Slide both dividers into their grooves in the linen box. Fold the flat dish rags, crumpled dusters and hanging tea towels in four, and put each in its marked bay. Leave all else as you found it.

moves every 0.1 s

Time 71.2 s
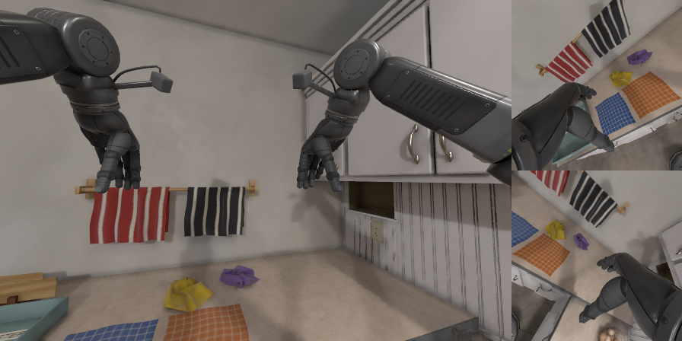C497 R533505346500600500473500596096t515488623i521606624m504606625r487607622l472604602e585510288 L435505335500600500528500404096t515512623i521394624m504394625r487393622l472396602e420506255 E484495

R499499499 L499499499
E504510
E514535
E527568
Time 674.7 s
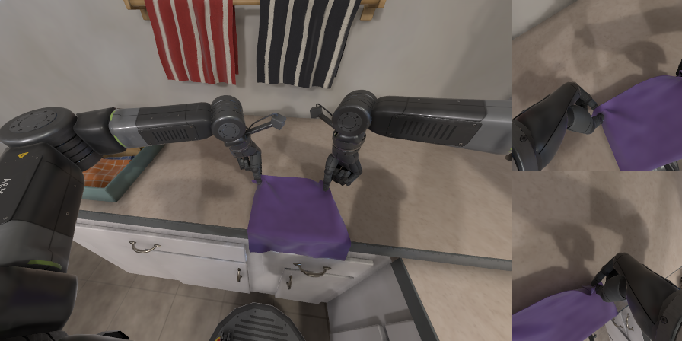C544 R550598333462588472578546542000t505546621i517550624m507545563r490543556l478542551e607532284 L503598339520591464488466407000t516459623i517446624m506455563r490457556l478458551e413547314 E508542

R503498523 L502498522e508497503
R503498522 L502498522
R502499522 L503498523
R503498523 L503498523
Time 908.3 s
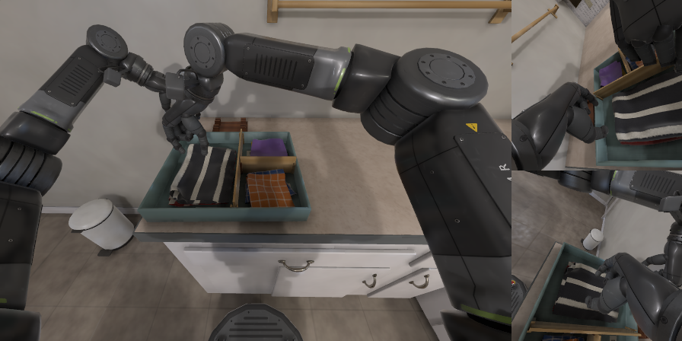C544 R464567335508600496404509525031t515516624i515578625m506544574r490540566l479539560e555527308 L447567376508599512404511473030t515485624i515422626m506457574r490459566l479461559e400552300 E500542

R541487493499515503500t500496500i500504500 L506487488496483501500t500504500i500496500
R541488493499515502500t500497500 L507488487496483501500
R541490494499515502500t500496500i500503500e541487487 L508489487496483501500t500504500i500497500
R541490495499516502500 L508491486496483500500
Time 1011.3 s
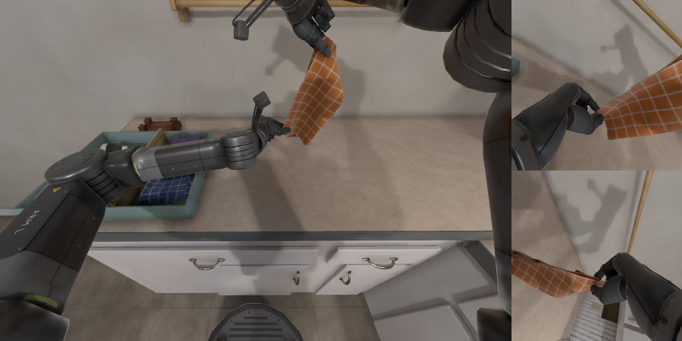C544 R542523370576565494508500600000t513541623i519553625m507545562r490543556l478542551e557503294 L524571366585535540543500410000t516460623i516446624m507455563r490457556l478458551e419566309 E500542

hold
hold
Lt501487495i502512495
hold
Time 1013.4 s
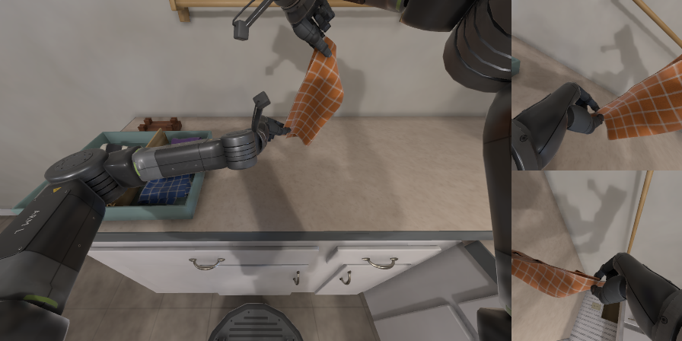C544 R542523370576565494508500600000t513541623i519553625m507545562r490543556l478542551e557503294 L524571366585535540543500410000t516460623i516446624m507455563r490457556l478458551e419566309 E500542

hold
hold
hold
hold
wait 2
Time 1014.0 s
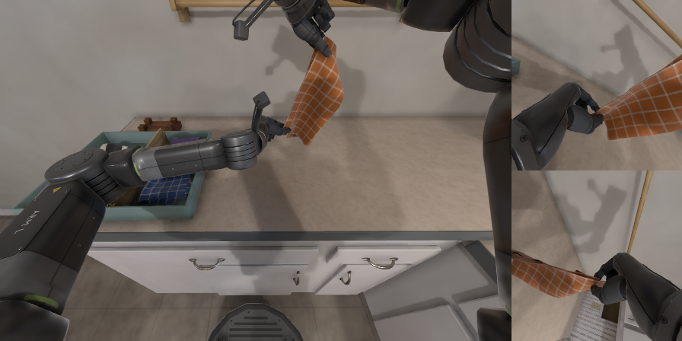C544 R542523370576565494508500600000t513541623i519553625m507545562r490543556l478542551e557503294 L524571366585535540543500410000t516460623i516446624m507455563r490457556l478458551e419566309 E500542

hold
hold
hold
hold
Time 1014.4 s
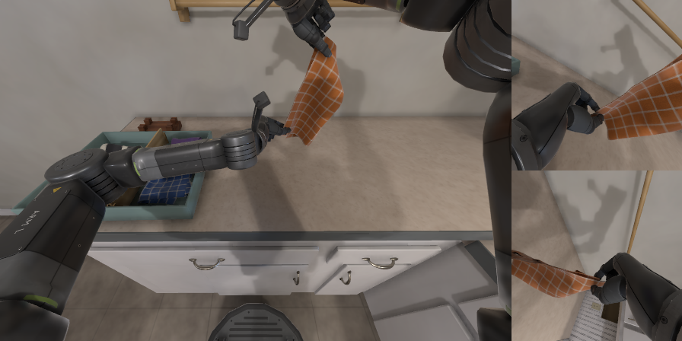C544 R542523370576565494508500600000t513541623i519553625m507545562r490543556l478542551e557503294 L524571366585535540543500410000t516460623i516446624m507455563r490457556l478458551e419566309 E500542

R503499498500500502500 L498498499499501502500
R506500497501500505500 L496496499499502504500
R510502496501500509500e518496496 L493493499498503507500
R513503495501499511500 L493492499497504509500
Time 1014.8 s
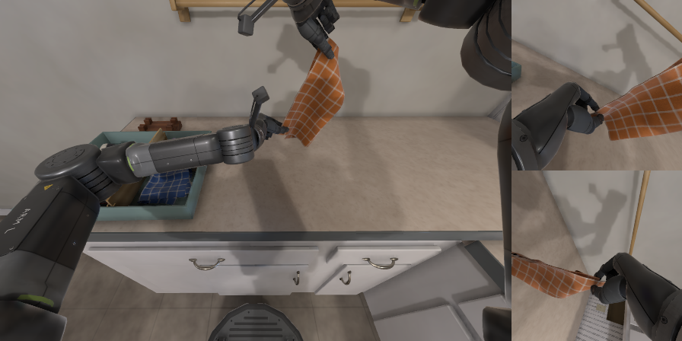C544 R544524370571570494508500600000t513541623i519553625m507545562r490543556l478542551e561503293 L522570366584541537540501408000t516460623i516446624m507455563r490457556l478458551e417564309 E500542

R515504494501499513500 L491490499496505511500
R515505494501499514500 L490490500496505512500
R513505494501499515500 L489489500496504512500
R512505495501499515500 L490488500496504513500e496473497
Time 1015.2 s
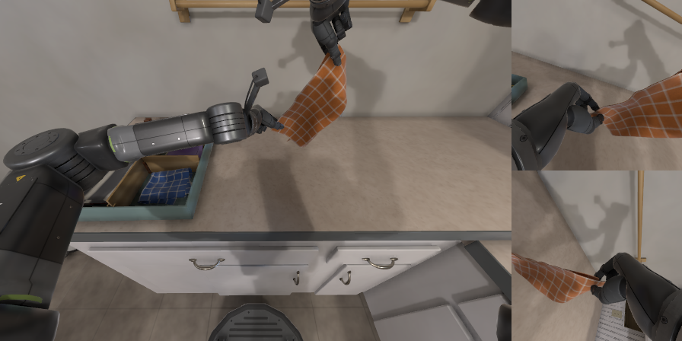C544 R548527368557582497506500600000t513541623i519553625m507545562r490543556l478542551e573503291 L518567366578555530535501406000t516460623i516446624m507455563r490457556l478458551e414554308 E500542

R510506495501499515500 L490488500497504513500e496472496
R509506495501499514500 L490487499497505513500
R506506494501499514500 L490487499498504513500
R505508495501499514500 L489487499498504513500
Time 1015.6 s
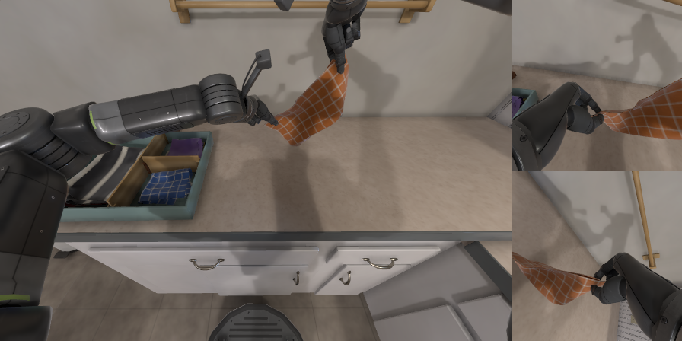C544 R551531367540592499505499600000t513541623i519553625m507545562r490543556l478542551e584505289 L513564366569569523529504404000t516460623i516446624m507455563r490457556l478458551e413545307 E500542

R503508495501499515500 L490486499498504513500
R502509496501499515500 L490486499498503514500
R501509495501498514500 L490485498499503514500
R501509495502498514500 L489485496499504514500
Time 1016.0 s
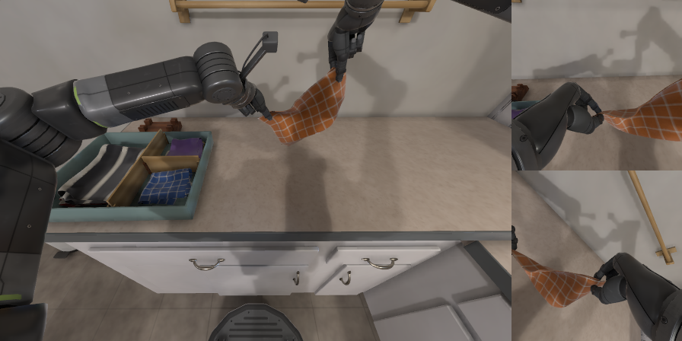C544 R551535365522598500503499600000t513541623i519553625m507545562r490543556l478542551e593509288 L509559366556581519524506403000t516460623i516446624m507455563r490457556l478458551e414537306 E500542

R501510495502499514500e523512493 L489483496499504514500
R501510496502499514500e522512493 L490483496499503514500
R501511496502498514500 L490483496499503514500
R500511496502498515500 L490483495499503514500
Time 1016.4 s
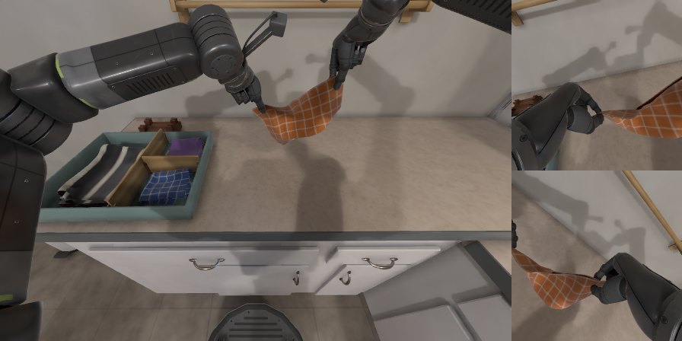C544 R551539364503600504501496600000t513541623i519553625m507545562r490543556l478542551e602514285 L504553365541590515518508402000t516460623i516446624m507455563r490457556l478458551e416530304 E500542

R500512495501498515500 L491483495499503514500
R499511495501498515500 L492482495499503514500e511480495
R500511495501498514500 L493483495500503513500e510480494
R499511495501498514500 L493483495500502512500
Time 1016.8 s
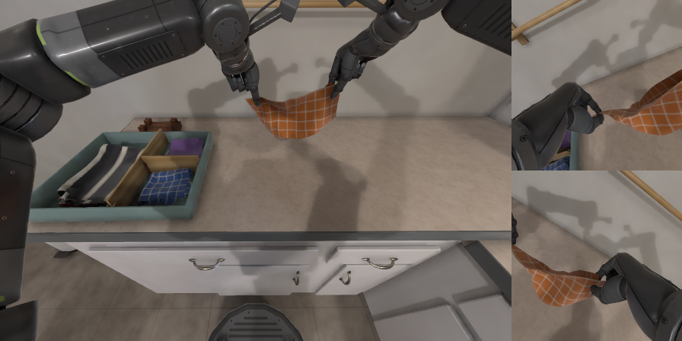C544 R550544363484599505500495600000t513541623i519553625m507545562r490543556l478542551e610521283 L501547363524596513512510401000t516460623i516446624m507455563r490457556l478458551e420523302 E500542

R498511495500499514500 L494483495500502512500
R496512495500499515500 L494483495500502511500
R494512495500498515500 L495483494501502511500
R492512495500498515500 L494483494501502510500
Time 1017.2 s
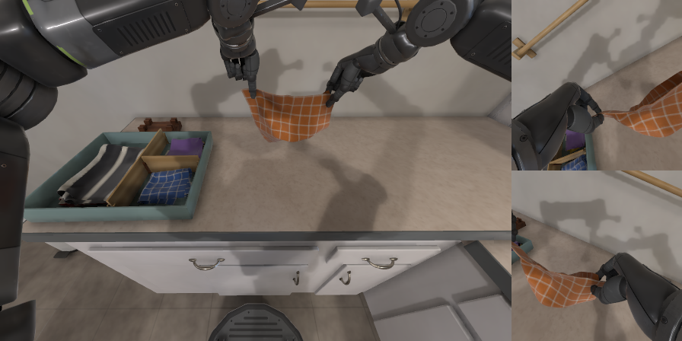C544 R548549362465593504499495600000t513540623i519553625m507545562r490543556l478542551e616529280 L499541361510599513508512401000t516460623i516446624m507455563r490457556l478458551e424517301 E500542

R490512494500498514500 L495482494501502510500
R487513494500498514500e510514494 L495483494502502510500
R486512494500498514500 L496483493502502509500
R485513494499498515500 L496483493502501509500
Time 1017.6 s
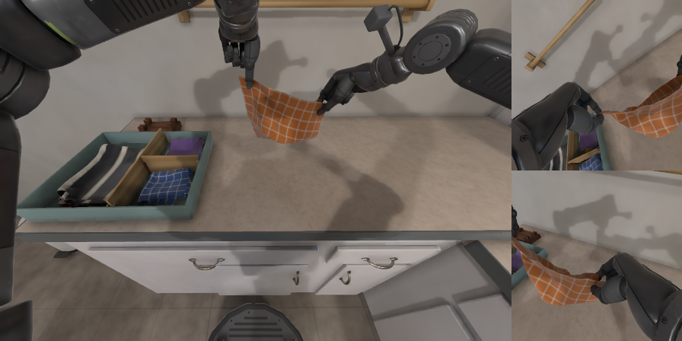C544 R543553360447585503497495600000t513540623i519553625m507545562r490543556l478542551e620534278 L497535359498599515503515401000t516460623i516446624m507455563r490457556l478458551e427512298 E500542

R485511494499498515500 L497483493502501509500
R484511494500498514500 L498484493502501510500
R484510493500499514500 L499484493502501510500
R483510493499499514500 L500484493502501510500
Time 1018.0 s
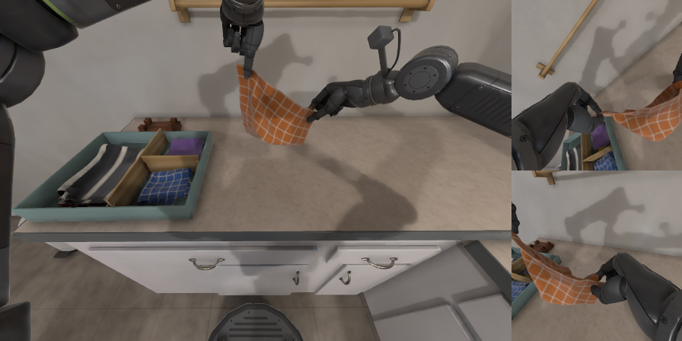C544 R537557358434575501496495600000t513540623i519553625m507545562r490543556l478542551e623540277 L496530358487598517501517401000t516460623i516445624m507455563r490457556l478458551e431508296 E500542

R481509493498499514500 L501484492503500510500
R480509493498498514500 L502485492503500510500
R478509493498498514500 L503485492503500510500
R478509493498498514500 L504486492503501510500e515488491
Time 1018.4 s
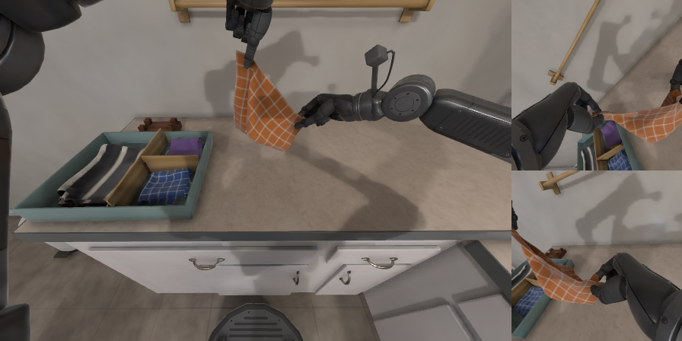C544 R529561356421561498495497600000t513540623i519553625m507545562r490543556l478542551e624545277 L497524355474594520498520402000t516460623i516445624m507455563r490457556l478458551e437504294 E500542

R477508493497498514500 L504487492503501509500
R478507493497499513500e498507504 L504488492503500509500
R481504494497499510500e497504504 L503490493503500507500
R486503495498499507500 L502492495502500505500
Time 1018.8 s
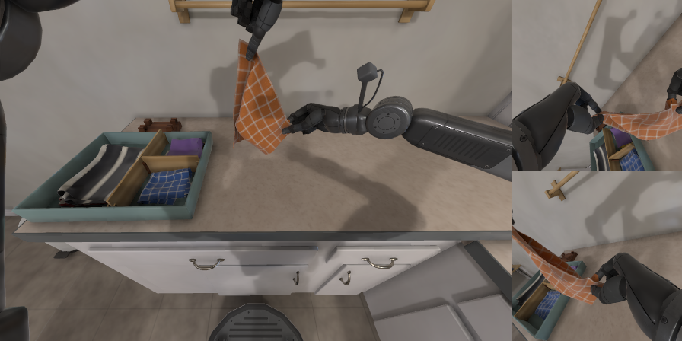C544 R520563353411546494493500600000t513540623i519553625m507545562r490543556l478542551e623548279 L498519353462589524494524403000t516460623i516445624m507455563r490457556l478458551e442500291 E500542

R492502497499499504500 L501495497
L500497498500500501500
hold
hold
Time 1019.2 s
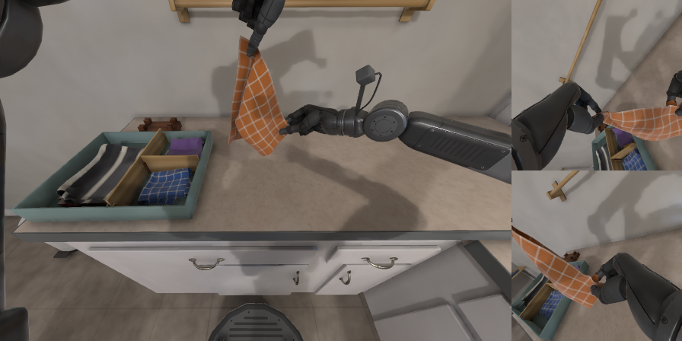C544 R519563353410544493492500600000t513540623i519553625m507545562r490543556l478542551e623549280 L499518352461589524494524403000t516460623i516445624m507455563r490457556l478458551e443499290 E500542

hold
hold
L498499499
L497499499
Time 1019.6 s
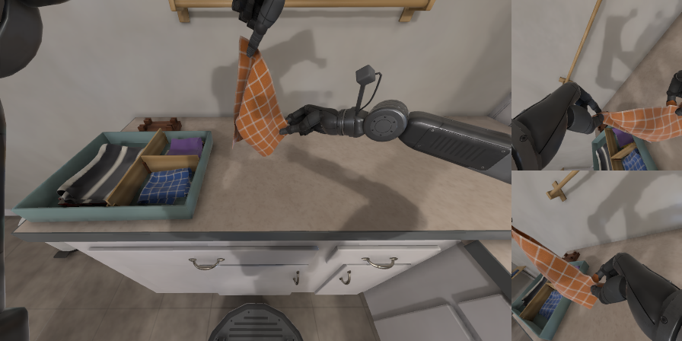C544 R519564353410544493492500600000t513540623i519553625m507545562r490543556l478542551e623549280 L499518352461589524494524403000t516460623i516445624m507455563r490457556l478458551e443500290 E500542

hold
hold
hold
hold
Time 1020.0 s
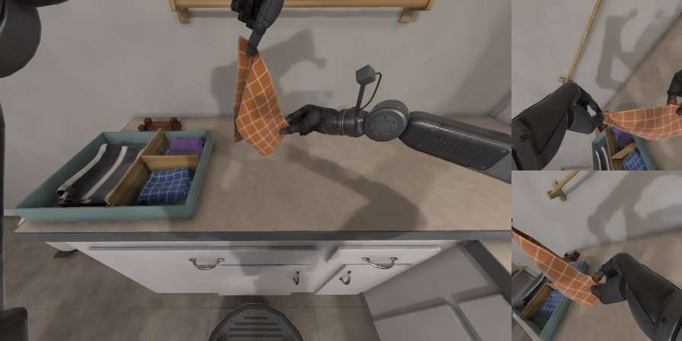C544 R519563353410544493492500600000t513540623i519553625m507545562r490543556l478542551e623549280 L498518352461589524494524403000t516460623i516445624m507455563r490457556l478458551e443500290 E500542

hold
hold
hold
hold
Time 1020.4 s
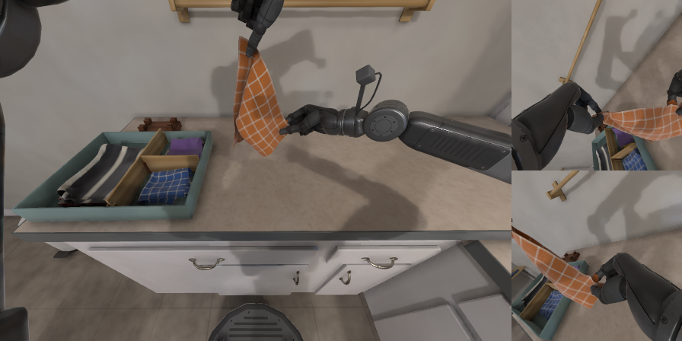C544 R519563353410544493492500600000t513540623i519553625m507545562r490543556l478542551e623549280 L498518352461589524494524403000t516460623i516445624m507455563r490457556l478458551e443500290 E500542

hold
hold
hold
hold
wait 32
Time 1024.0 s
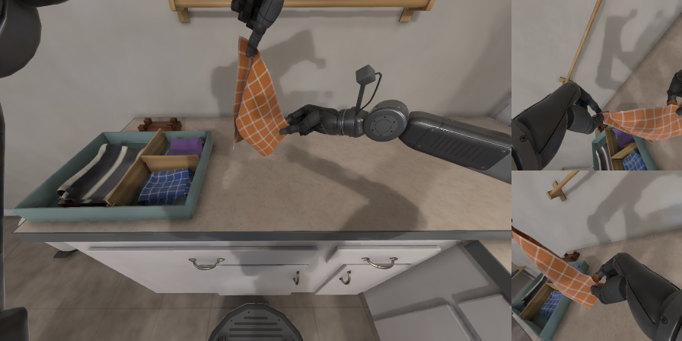C544 R519563353410544493492500600000t513540623i519553625m507545562r490543556l478542551e623549280 L498518352461589524494524403000t516460623i516445624m507455563r490457556l478458551e443500290 E500542

hold
hold
Rt503513496i500488495m500500501r500499501
Rt503506498i499494498m500499505r500498503l501499503
Rt502497500i498503500m500498508r500499505l501497505
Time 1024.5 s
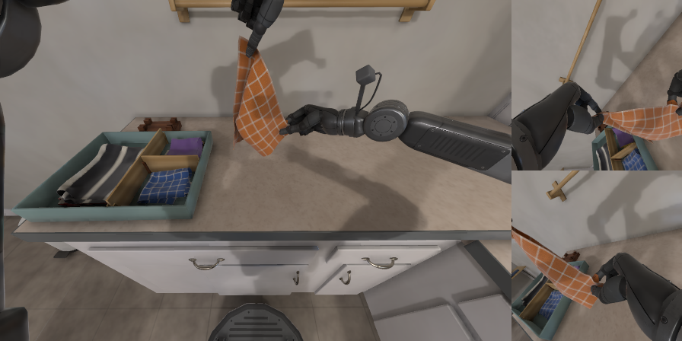C544 R519563353410544493492500600000t513540623i518554625m507545564r490542557l478542552e623549280 L498518352461589524494524403000t516460623i516445624m507455563r490457556l478458551e443500290 E500542

Rt503494501i498506501m500500506r500498506l500498504
Rt503494501i498507501m500500506r500499504
Rm500500505r500500502l500500502
Rt500496500i499504500r500500502
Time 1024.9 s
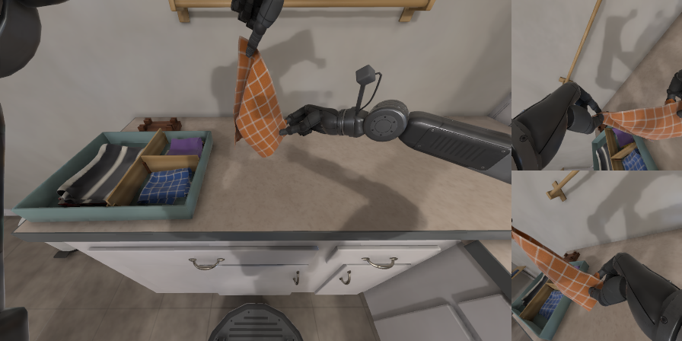C544 R519563353410544493492500600003t515534624i516560626m507544572r490541562l478539556e623549280 L498518352461589524494524403000t516460623i516445624m507455563r490457556l478458551e443500290 E500542

Rr500500502
Ri500501500r500500502l500500502
Rr500500502
Rt500497500i500503500
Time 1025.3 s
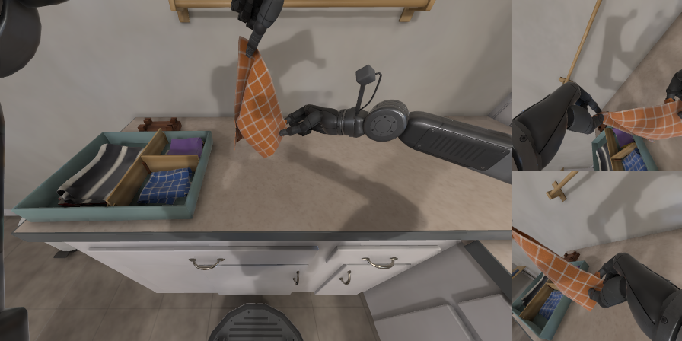C544 R519563353410544493492500600006t515532624i515562626m507543574r490541564l478539558e623549280 L498518352461589524494524403000t516460623i516445624m507455563r490457556l478458551e443500290 E500542

Rr500499501l501500501
hold
hold
Rt500497500i500503500
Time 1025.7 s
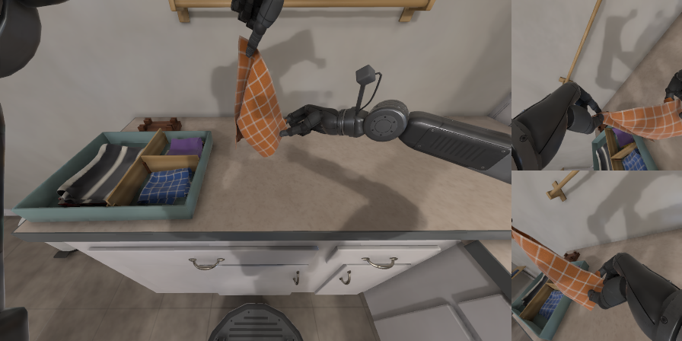C544 R519563353410544493492500600010t515529624i515564625m507543574r490540566l479539559e623549280 L498518352461589524494524403000t516460623i516445624m507455563r490457556l478458551e443500290 E500542

hold
hold
hold
Rt500498500i499503500
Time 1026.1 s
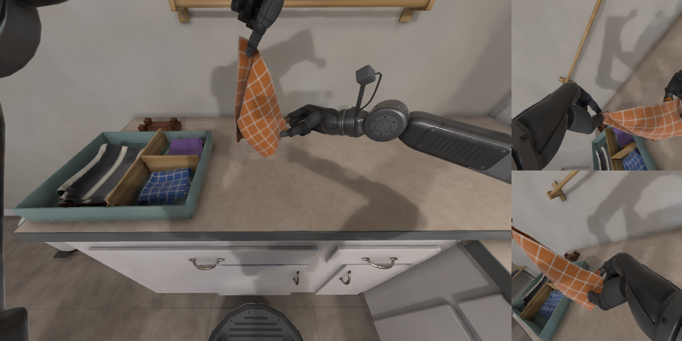C544 R519563353410544493492500600014t515527624i516567625m507543574r490540566l479539559e623549280 L498518352461589524494524403000t516460623i516445624m507455563r490457556l478458551e443500290 E500542

hold
hold
hold
hold
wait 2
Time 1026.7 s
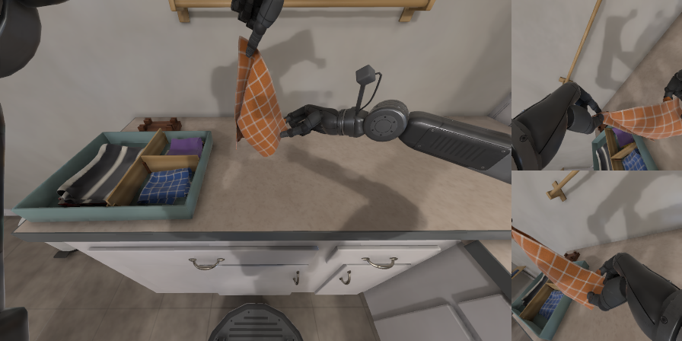C544 R519563353410544493492500600017t515525624i515569625m507543574r490540566l479539559e623549280 L498518352461589524494524403000t516460623i516445624m507455563r490457556l478458551e443500290 E500542

hold
hold
hold
hold
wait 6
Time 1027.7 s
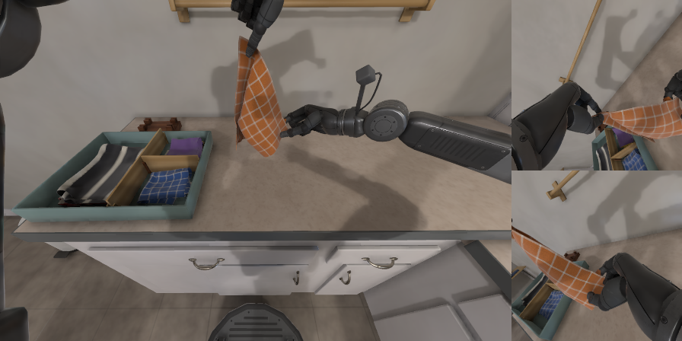C544 R519563353410544493492500600017t515525624i515569625m507543574r490540566l479539559e623549280 L498518352461589524494524403000t516460623i516445624m507455563r490457556l478458551e443500290 E500542

hold
hold
hold
hold
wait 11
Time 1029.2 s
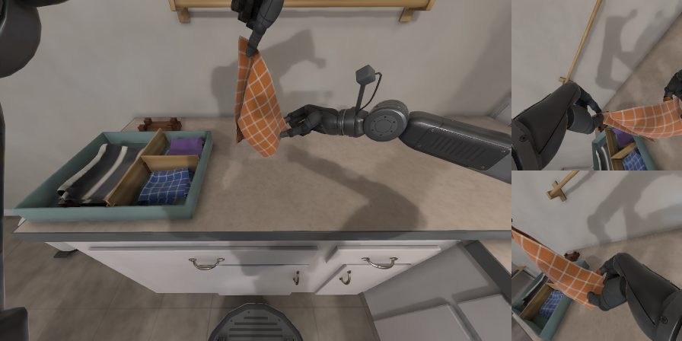C544 R519563353410544493492500600017t515525624i515569625m507543574r490540566l479539559e623549280 L498518352461589524494524403000t516460623i516445624m507455563r490457556l478458551e443500290 E500542

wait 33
R500499499t500499500
R503499500500499501500t500497500i500502500
R508499502500497501500
R511498503500496502500t500497500i500502500
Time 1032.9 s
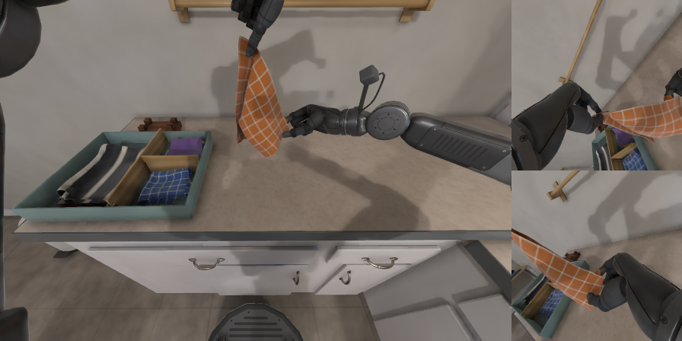C544 R521563353410543492491500600019t515523624i515571625m507543574r490540566l479539559e623551279 L498518352461589524494524403000t516460623i516445624m507455563r490457556l478458551e443500290 E500542

R513498503500496502500
R513499503500496502500t500498500i500502500
R513499502500496502500i500502500
R512499502500496502500t500498500i500503500
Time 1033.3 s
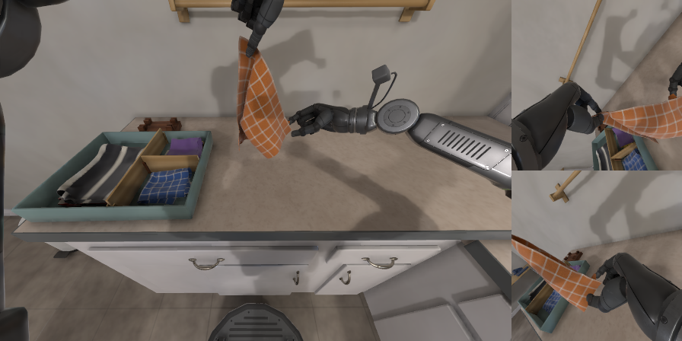C544 R527563355409540486485500599023t514521624i515573626m507543574r490540566l479539559e624556278 L498518352461589524494524403000t516460623i516445624m507455563r490457556l478458551e443500290 E500542

R512498503500496502500
R512498503499496502500t501498501i500502500
R510498502500496502500
R507499500500497501500
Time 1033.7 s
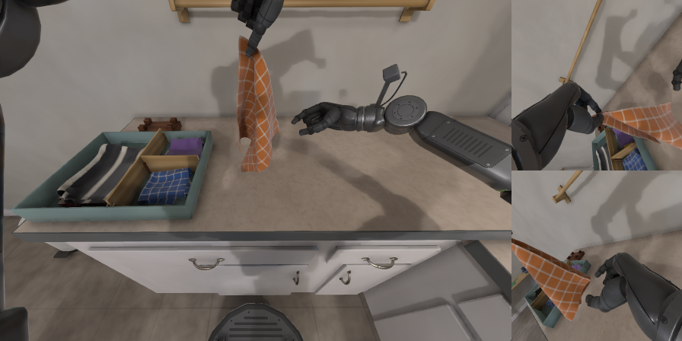C544 R532563356409538481480500598026t515519625i515575626m507543574r490540566l479539559e624560278 L498518352461589524494524403000t516460623i516445624m507455563r490457556l478458551e443500290 E500542

hold
hold
hold
hold
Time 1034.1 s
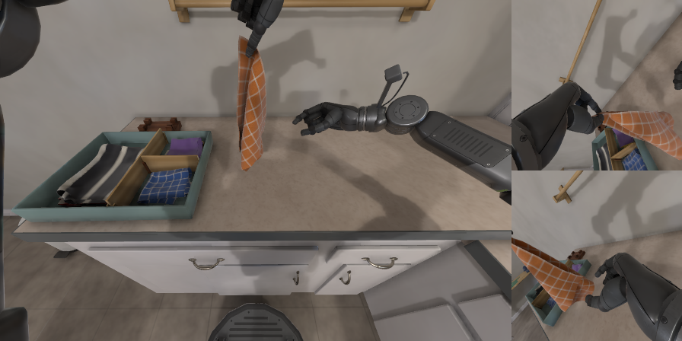C544 R532563356409538481479500598026t515519625i515575626m507543574r490540566l479539559e625560278 L498518352461589524494524403000t516460623i516445624m507455563r490457556l478458551e443500290 E500542

hold
hold
hold
R499498499
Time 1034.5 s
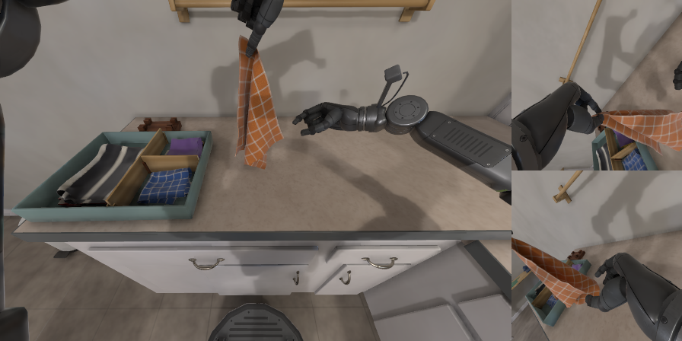C544 R532563356409538481479500598026t515519625i515575626m507543574r490540566l479539559e625560278 L498518352461589524494524403000t516460623i516445624m507455563r490457556l478458551e443500290 E500542

hold
hold
hold
hold
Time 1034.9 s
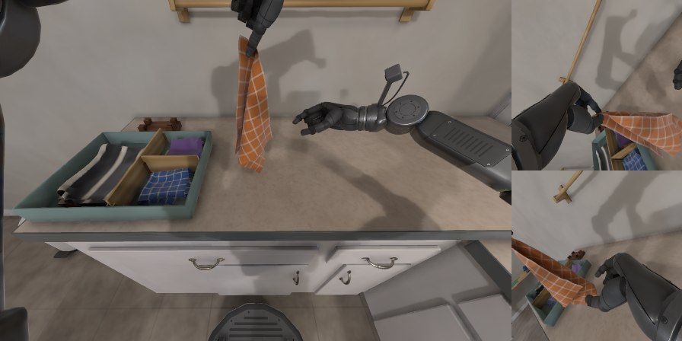C544 R532563356409538481479500598026t515519625i515575626m507543574r490540566l479539559e625560278 L498518352461589524494524403000t516460623i516445624m507455563r490457556l478458551e443500290 E500542

hold
hold
hold
hold
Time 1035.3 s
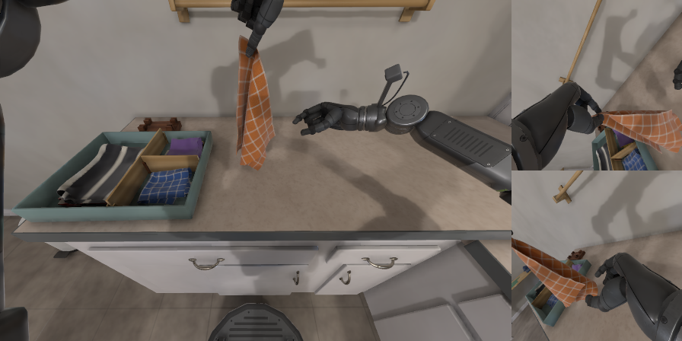C544 R532563356409538481479500598026t515519625i515575626m507543574r490540566l479539559e625560278 L498518352461589524494524403000t516460623i516445624m507455563r490457556l478458551e443500290 E500542

hold
hold
R499499499
hold
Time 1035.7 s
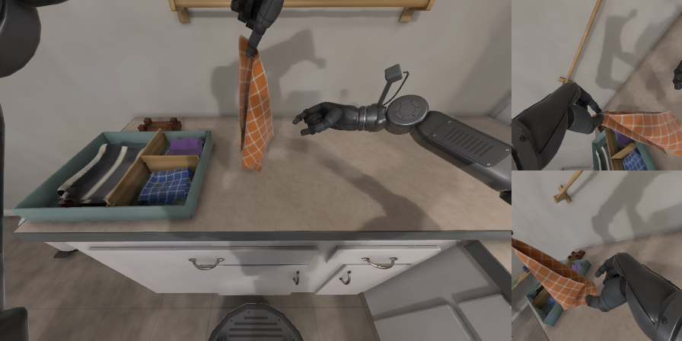C544 R532563356409538481479500598026t515519625i515575626m507543574r490540566l479539559e625560278 L498518352461589524494524403000t516460623i516445624m507455563r490457556l478458551e443500290 E500542

hold
hold
hold
hold
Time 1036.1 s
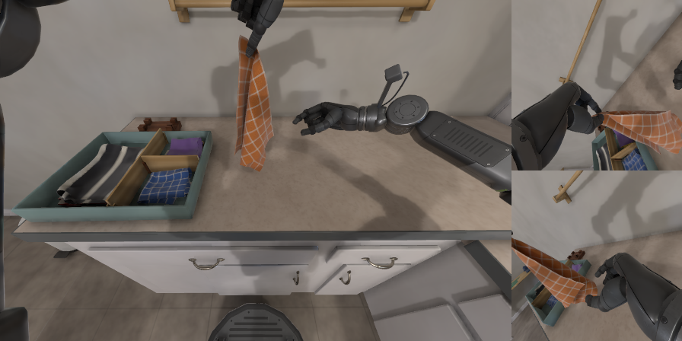C544 R532563356409538481479500598026t515519625i515575626m507543574r490540566l479539559e625560278 L498518352461589524494524403000t516460623i516445624m507455563r490457556l478458551e443500290 E500542

hold
hold
hold
hold
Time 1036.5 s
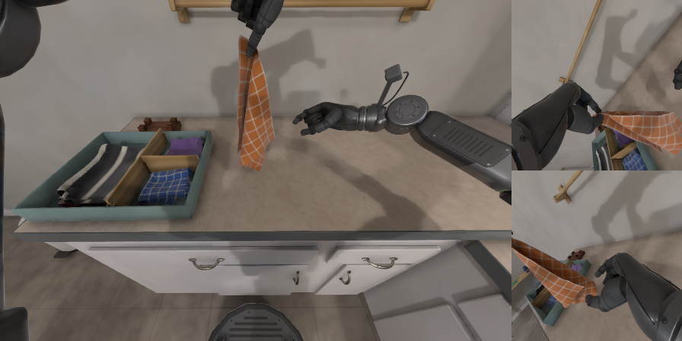C544 R532563356409538481479500598026t515519625i515575626m507543574r490540566l479539559e625560278 L498518352461589524494524403000t516460623i516445624m507455563r490457556l478458551e443500290 E500542

hold
hold
hold
hold
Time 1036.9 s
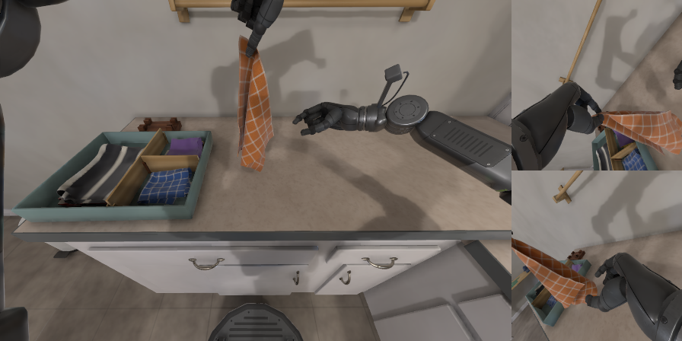C544 R532563356409538481479500598026t515519625i515575626m507543574r490540566l479539559e625560278 L498518352461589524494524403000t516460623i516445624m507455563r490457556l478458551e443500290 E500542

hold
hold
hold
hold
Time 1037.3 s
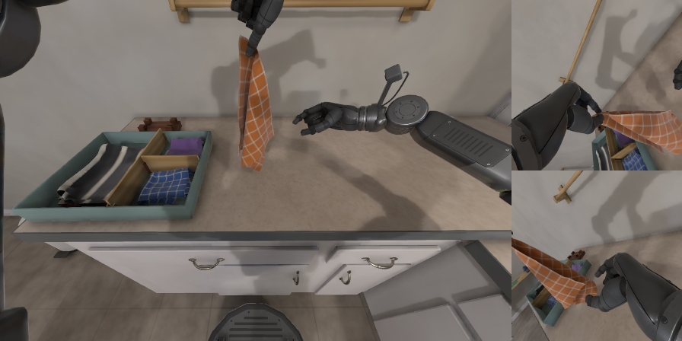C544 R532563356409538481479500598026t515519625i515575626m507543574r490540566l479539559e625560278 L498518352461589524494524403000t516460623i516445624m507455563r490457556l478458551e443500290 E500542

hold
hold
hold
hold
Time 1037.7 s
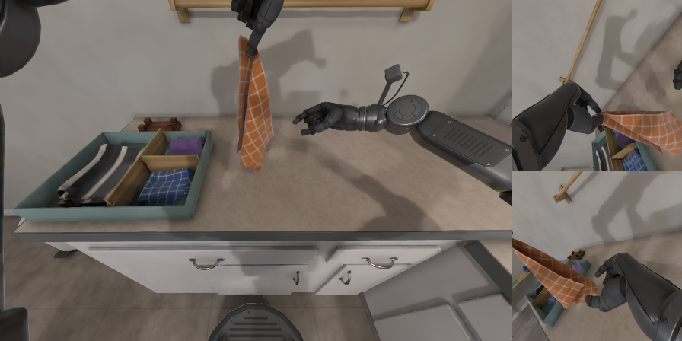C544 R532563356409538481479500598026t515519625i515575626m507543574r490540566l479539559e625560278 L498518352461589524494524403000t516460623i516445624m507455563r490457556l478458551e443500290 E500542

hold
hold
hold
hold
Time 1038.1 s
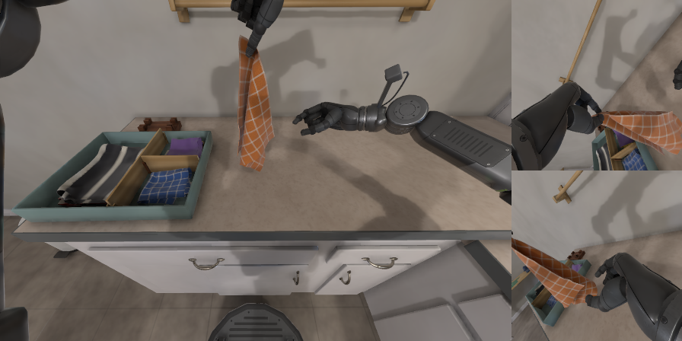C544 R532563356409538481479500598026t515519625i515575626m507543574r490540566l479539559e625560278 L498518352461589524494524403000t516460623i516445624m507455563r490457556l478458551e443500290 E500542

hold
hold
hold
hold
hold
